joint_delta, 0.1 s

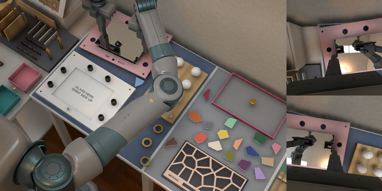R joints 81 20 -78 68 78 -96 46, 739 -133 840, 0 -1 -100, 2 -100 1, 0. L joints 102 11 -122 66 114 -69 48, 736 82 839, 0 1 -100, 2 -100 -1, 0. Torso joints 620. Base. Camera -73 -628 2226, 40 25 -88, 51 -86 -2

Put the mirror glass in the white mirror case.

R505504506518507493512500 L512507506523501500512500 B500500500
